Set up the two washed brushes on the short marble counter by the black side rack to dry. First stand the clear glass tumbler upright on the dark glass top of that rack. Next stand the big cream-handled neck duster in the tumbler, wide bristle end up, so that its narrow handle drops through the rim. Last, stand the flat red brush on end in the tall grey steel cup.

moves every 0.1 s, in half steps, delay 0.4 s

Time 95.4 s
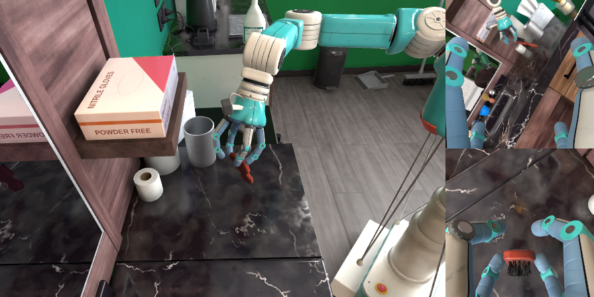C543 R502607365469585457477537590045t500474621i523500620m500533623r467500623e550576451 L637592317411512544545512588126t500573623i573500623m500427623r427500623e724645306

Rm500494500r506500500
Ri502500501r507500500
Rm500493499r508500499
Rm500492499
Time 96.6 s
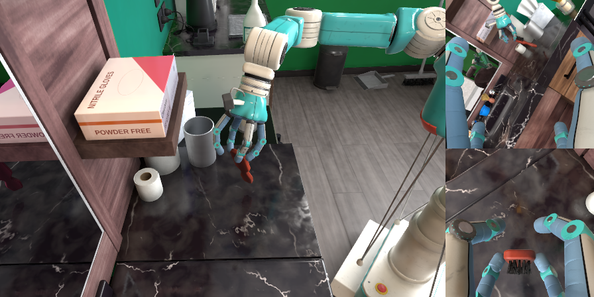C543 R503605365469585457477537590049t500471623i530500623m500533624r467500624e550575452 L637592317411512544545512588126t500573623i573500623m500427623r427500623e724645306

R507442572486506511500r513500496
R507434580482506512500m500486496
R508432584481506514500m500486496
R506432587481506516500m500485495r514500495
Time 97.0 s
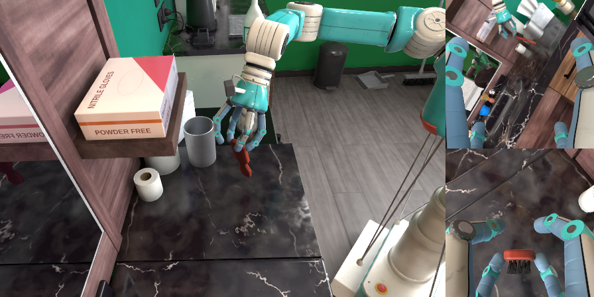C543 R503601371466582454477540589049t500471623i530500623m500533624r467500624e552573457 L637593317411512544545512588126t500573623i573500623m500427623r427500623e724645306

R500438588479506519500
R494448585476506520500m500484495r515500495
R487462583474508522500
R478474578474510524500m500484495r516500495
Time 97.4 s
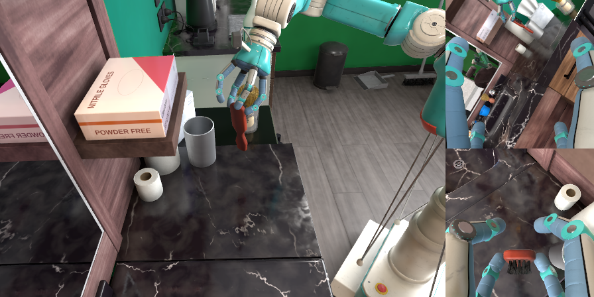C543 R504587388456571446477549584049t500471623i530500623m500533624r467500624e561563477 L637592317411512544545512588126t500573623i573500623m500427623r427500623e724645306

R472488569475508526500r517500495
R469500564475508526500m500483494
R472508551478508523500r518500495
R475514538481508518500m500482494
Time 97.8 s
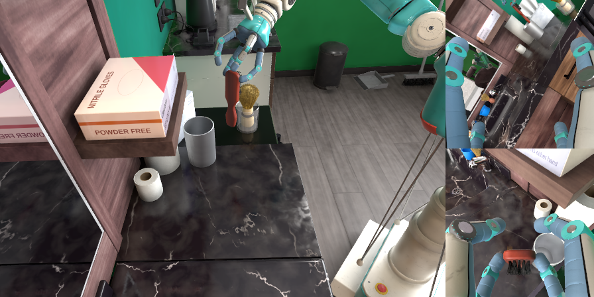C543 R503578404445556438473559577048t500471623i530500623m500532624r467500623e580542491 L637592317411512544545512588126t500573623i573500623m500427623r427500623e724645306

R482514522488506513500r519500494
R488512511493502508500m500482494
Rr520500494
R500500502498500502500m500481494r521500494
